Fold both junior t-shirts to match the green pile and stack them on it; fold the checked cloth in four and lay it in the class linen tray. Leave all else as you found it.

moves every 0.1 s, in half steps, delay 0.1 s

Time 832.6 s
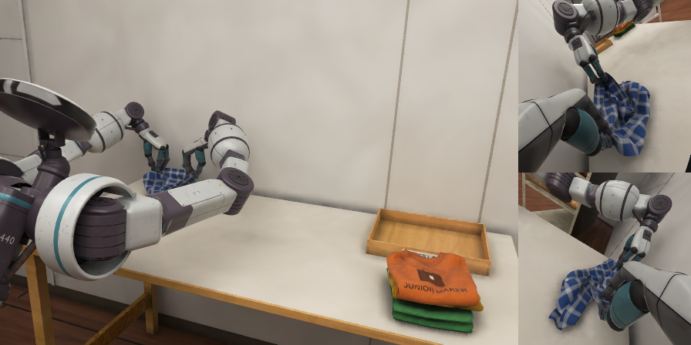C517 R440642710499600501412499547000t521551650i530569653m506567652e482619596 L394644738499600500403499526000t521454654i529435655m505438655e312621661

R516448474497504499500 L501444471499498498500e477480501
R517446472497506499500 L500444472497498499500
R515446472500506500500 L501444471498498501500
R514448471500506500500 L503444471500498500500
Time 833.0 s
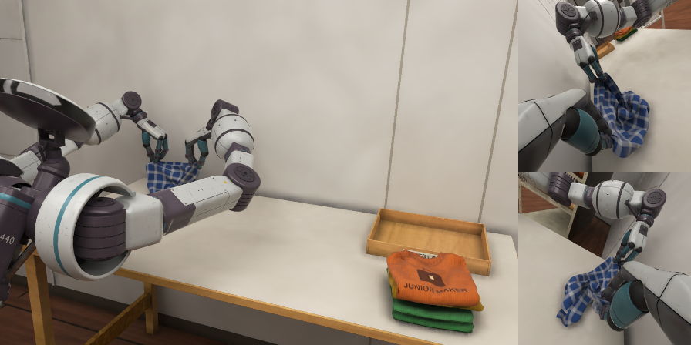C517 R443631704500600500414500550000t521551650i530569653m506567652e487615592 L395632732500600500403500524000t521454654i529435655m505438655e307617661

R516446470e523472482 L503446471500496500500
R513444473498504501500 L501446471
R514444475500506500500 L500442472497498499500
R512446476500506500500 L500444472497498499500
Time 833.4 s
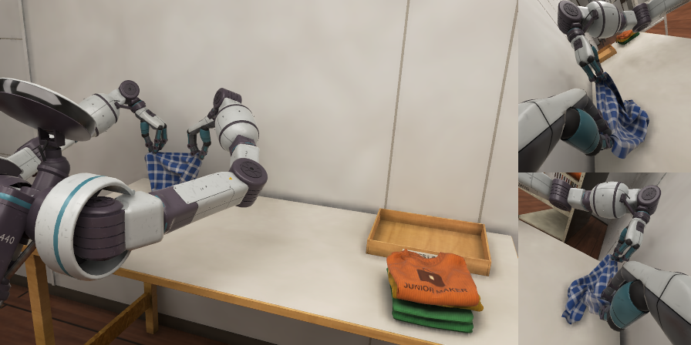C517 R446619698500600500416500554000t521551650i530569653m506567652e493609588 L396620725500600500402500522000t521454654i529435655m505439654e305613661

R512444476 L500444474500498500500
R511444474498504501500 L501444471500498500500
R511444474 L500444472500496500500e491474499
R511442474500504500500e512466487 L500444472e491472499
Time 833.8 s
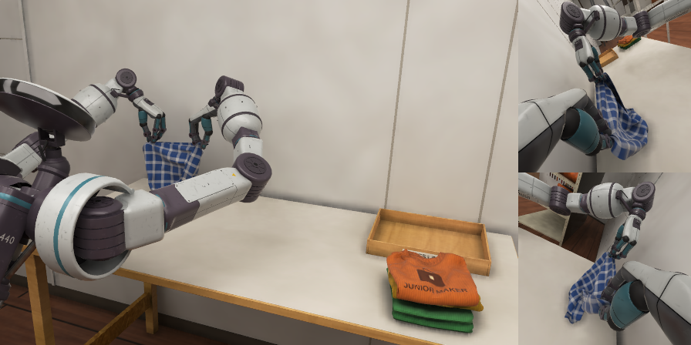C517 R449607693500600500417500556000t521551650i530569653m506567653e495605586 L396607719500600500402500520000t521454654i529435656m505439654e304609661

R511444474499506498500e512464487 L498442473498496501500
R512442476e508464488 L498442475
R510442477498504501500 L498444475500498500500
R510442477 L499444477500498500500
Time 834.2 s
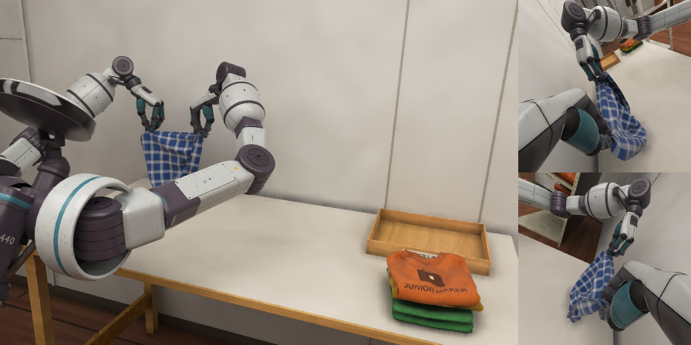C517 R451594687500600500419500559000t521551650i530569653m506569653e498597583 L396595713500600500402500518000t521454654i529435656m505439655e303603661

R511442478500504500500 L500442478
R511442480 L501442480
R511442480500504500500 L500442483
R511440480 L500442485e512456497
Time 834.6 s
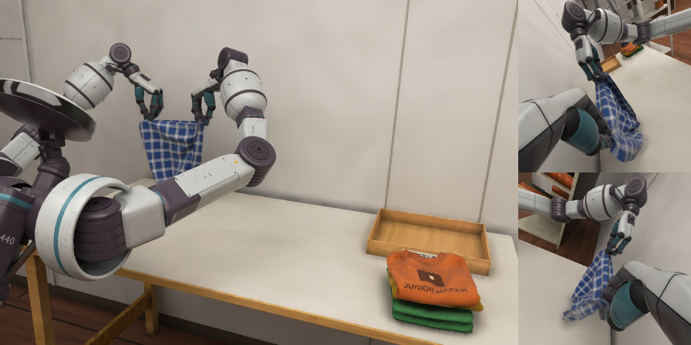C517 R453581683500600500420500560000t521551650i530569653m506570654e498591582 L397582708500600500401500517000t521453654i529435656m505438655e305597661

R510440481499504498500 L500442485
R509440484e493456494 L501440487
R509442484500502500500e494456491 L499440487
R509444484500502500500 L500442489
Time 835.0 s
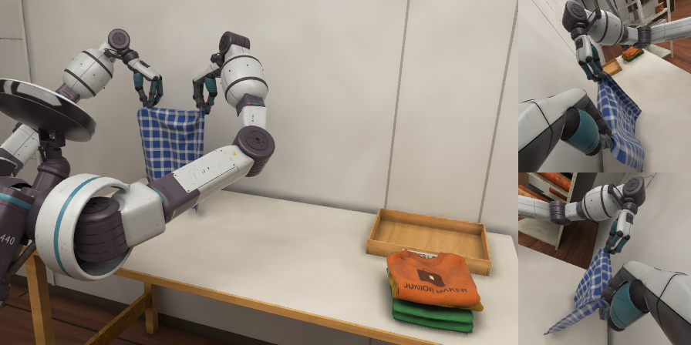C517 R455568679500600500421500562000t521551650i530569653m506571654e497583581 L397569705500600500401500517000t521453654i529435656m505438655e308588660

R510448487499504498500 L501446491
R507454491 L501456493
R506464493 L500464496
R506472493 L499474498
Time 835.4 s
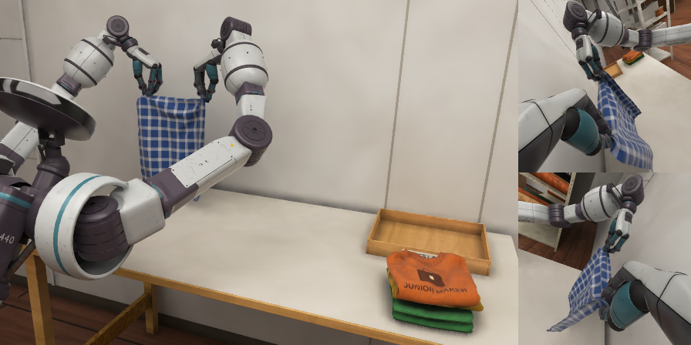C517 R456557676500600500422500563000t521551650i530569653m506570654e495575580 L398558703500600500401500517000t521453654i529435656m505438655e312580658

R505480496 L499480498
R504490499500502500500 L500490500
hold
hold
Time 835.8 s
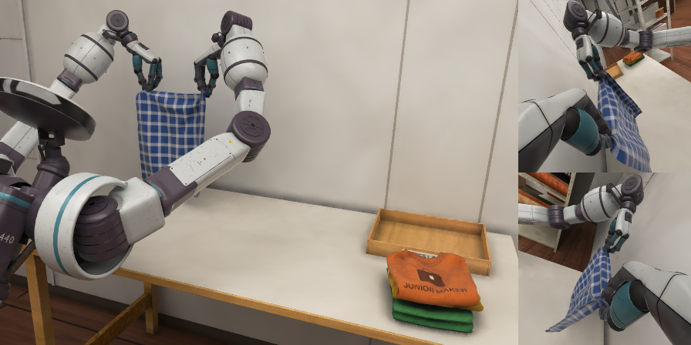C517 R457553675500600500423500564000t521551650i530569653m506571654e494572580 L398554702500600500401500517000t521453654i529435656m505438655e314577658

hold
hold
hold
R502500499
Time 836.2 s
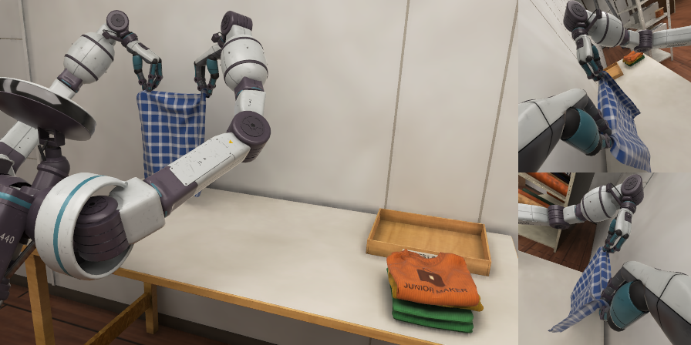C517 R457554676500600500423500564000t521551650i530569653m506571654e494572580 L398554702500600500401500517000t521453654i529435656m505438655e314577658

hold
hold
hold
hold
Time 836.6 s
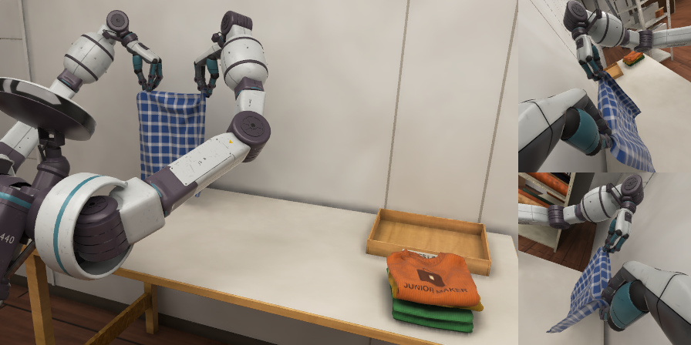C517 R457554676500600500423500564000t521551650i530569653m506571654e494572580 L398554702500600500401500517000t521453654i529435656m505438655e314577658

hold
hold
hold
hold
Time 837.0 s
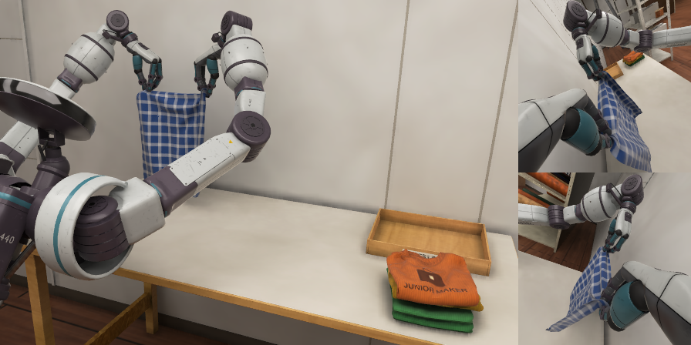C517 R457554676500600500423500564000t521551650i530569653m506571654e494572580 L398554702500600500401500517000t521453654i529435656m505438655e314577658

hold
hold
hold
hold
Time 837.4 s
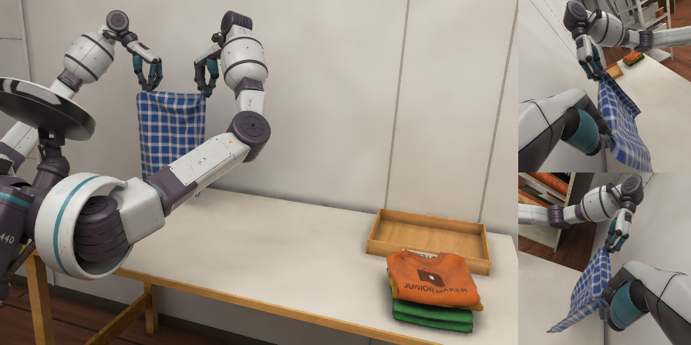C517 R457554676500600500423500564000t521551650i530569653m506571654e494572580 L398554702500600500401500517000t521453654i529435656m505438655e314577658

hold
hold
hold
hold
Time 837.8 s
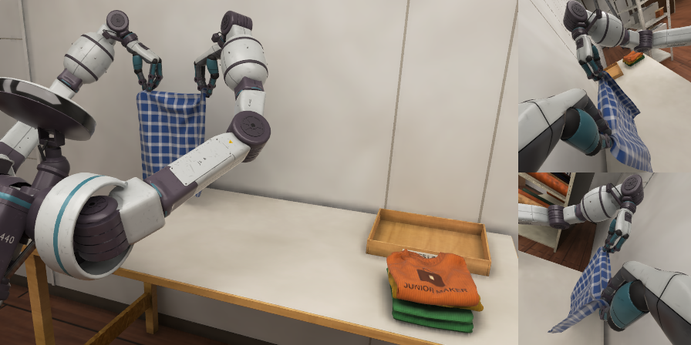C517 R457554676500600500423500564000t521551650i530569653m506571654e494572580 L398554702500600500401500517000t521453654i529435656m505438655e314577658

hold
hold
hold
hold
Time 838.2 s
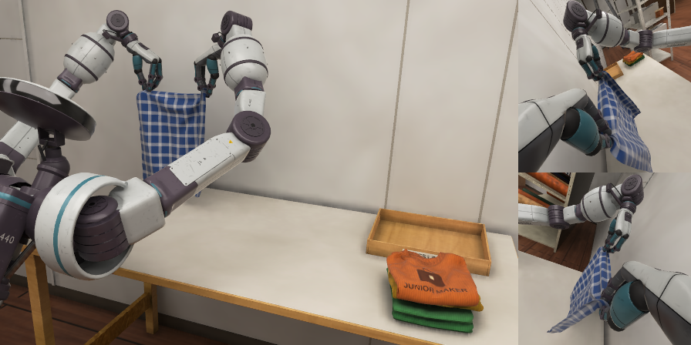C517 R457554676500600500423500564000t521551650i530569653m506571654e494572580 L398554702500600500401500517000t521453654i529435656m505438655e314577658

hold
hold
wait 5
R510504503501498497500 L506504504
R517506506503494497500 L516506507504500500500
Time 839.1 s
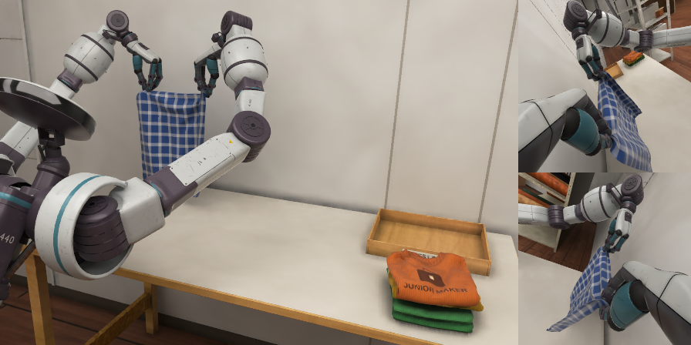C517 R457554676500600500423500564000t521551650i530569653m506571654e494572580 L398554702500600500401500517000t521453654i529435656m505438655e314577658

R525510509503490497500 L525508509506500500500
R532512511505486496500 L532510511506500500500
R535514512507484495500 L537512511508502499500
R535514512507484495500 L539512510508502499500
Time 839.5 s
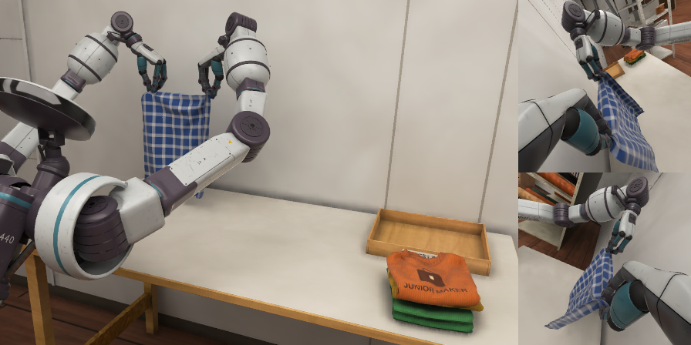C517 R462555677502600503418500558000t521551650i530569653m506570654e493573580 L403556704501600503401500517000t521453654i529435656m505438655e317577658

R534514510507484495500 L539512510508502499500
R533512508507482495500 L536512509508502499500
R533514508507482495500 L535514507508502499500
R533514508507482495500 L535514507508500499500
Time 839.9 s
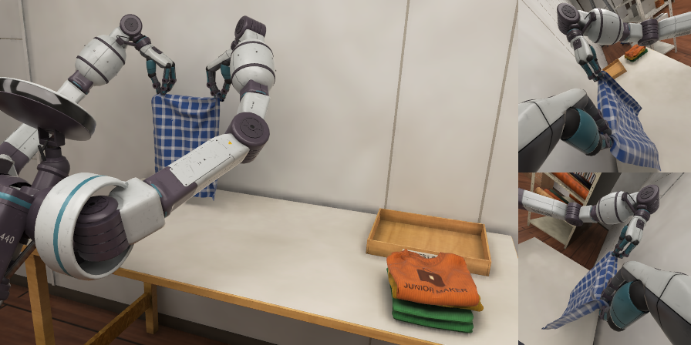C517 R469558680504600509411500547000t521551650i530569653m506568653e493574581 L411558706501600509402500519000t521453654i529435656m505438655e322577658

R533514508507482495500 L535514507508500499500
R533512508507482495500 L533512508508502499500
R533512506505482496500 L533512506507502497500
R533512506506482498500 L533514506507500497500e506502500
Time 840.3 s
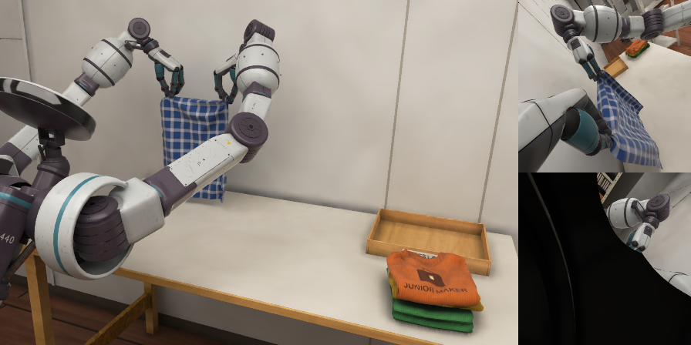C517 R477561682505599515406500534000t521551650i530569653m506567652e492574582 L419561708502599514402499520000t521453654i529435656m505438655e327578657

R530514505507482497500e497492503 L531514507508500499500
R530512505507480497500 L530512505508502499500
R531510503506480498500 L531512503507502497500
R529514503506482498500 L527514504507500497500
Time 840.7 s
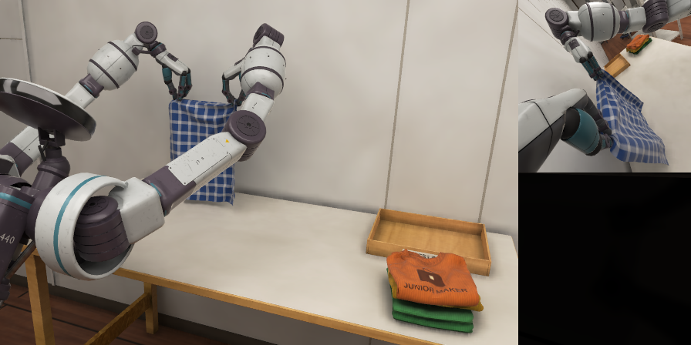C517 R484564683504598520402500520000t521551650i530569653m506567652e490572583 L426564710503598520402499521000t521453654i529435656m505438655e329578657

R523510504504486499500 L521510504
R516506502502490499500 L513506501504500499500
R506502500 L506502500
hold
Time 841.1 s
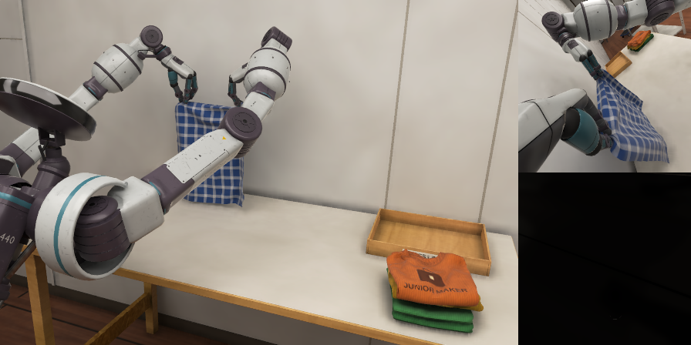C517 R489566684502597524400500509000t521551650i530569653m506567652e487570585 L431566711504597523402500521000t521453654i529435656m505438655e331580658

hold
hold
hold
hold
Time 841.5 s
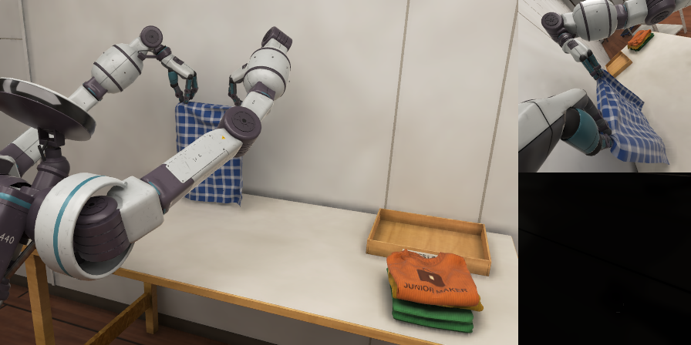C517 R489566684502597524400500508000t521551650i530569653m506567652e487570585 L431566711505597524402500521000t521453654i529435656m505438655e331580658

R500500500
hold
L500500500
hold
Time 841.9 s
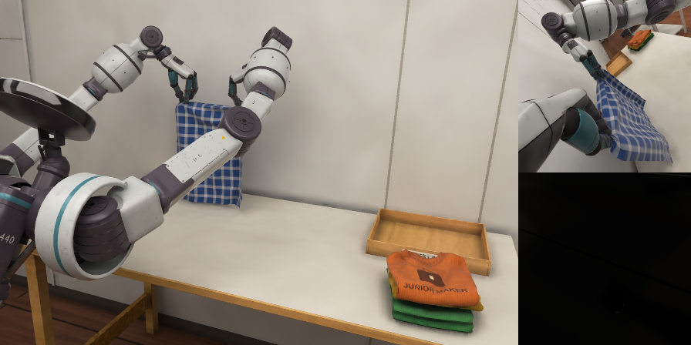C517 R489566684502597524400500508000t521551650i530569653m506567652e487570585 L431566711505597524402500521000t521453654i529435656m505438655e331580658

hold
hold
hold
hold
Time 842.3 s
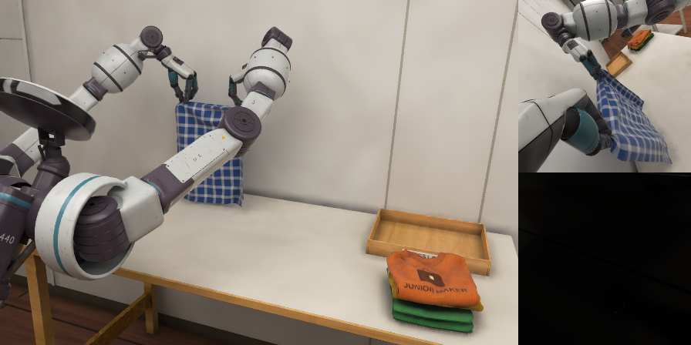C517 R489566684502597524400500508000t521551650i530569653m506567652e487570585 L431566711505597524402500521000t521453654i529435656m505438655e331580658

hold
hold
hold
hold
